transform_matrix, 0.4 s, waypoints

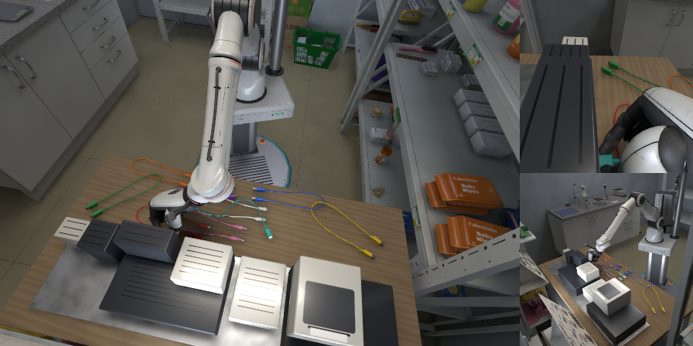R 632 -370 48, 38 -24 -89, -74 -66 -14, 0, tips 11 59 174, 24 88 177, 9 64 89, -14 61 79, -32 60 72. Base. Camera 963 -202 810, -54 18 -82, 23 97 5
matrix: 0.558 -0.737 0.381 0.632 -0.713 -0.661 -0.235 -0.370 0.425 -0.141 -0.894 0.048; gripper: 0.000; thumb: 0.011 0.059 0.174; index: 0.024 0.088 0.177; middle: 0.009 0.064 0.089; ring: -0.014 0.061 0.079; little: -0.032 0.060 0.072
base: 0.000 0.000 0.000

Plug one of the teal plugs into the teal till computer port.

matrix: 0.579 -0.735 0.352 0.637 -0.673 -0.675 -0.302 -0.369 0.460 -0.062 -0.886 0.048; thumb: 0.021 0.079 0.167; index: 0.026 0.065 0.168; little: -0.031 0.060 0.072
